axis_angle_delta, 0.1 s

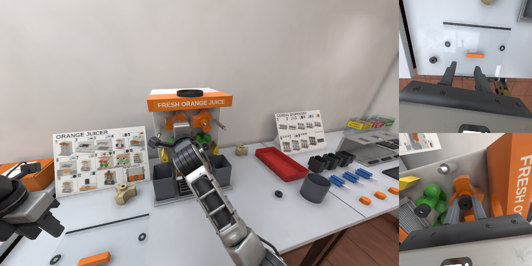R 605 28 345, 99 17 0, 0 0 100, 29. L 353 340 194, 15 0 -99, 0 -100 0, 42. Base. Camera 131 -9 542, 90 -8 -42, -9 -100 0

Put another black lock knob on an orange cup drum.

right position: 0.2 0.2 0.3; rotation: 0.99 0.16 -0.01 27.7; gripper: 0.0
left position: 0.0 0.0 0.0; rotation: -0.34 0.94 0.04 0.1
base: 0.0 0.0 0.0
